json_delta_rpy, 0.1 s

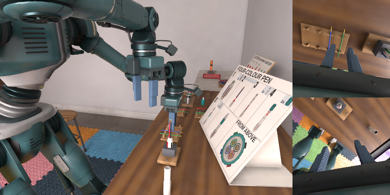R 401 22 210, 1 0 -100, 81 -59 0, 60. L 451 201 61, -2 3 -100, 0 -100 -3, 28. Base. Camera 569 -506 377, -29 92 -28, 96 30 -1

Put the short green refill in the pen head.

{"left": {"position": {"x": 0.0, "y": 0.0, "z": -3.5}, "rotation": {"roll": -0.2, "pitch": 0.1, "yaw": 0.0}, "grip": 0.11}}
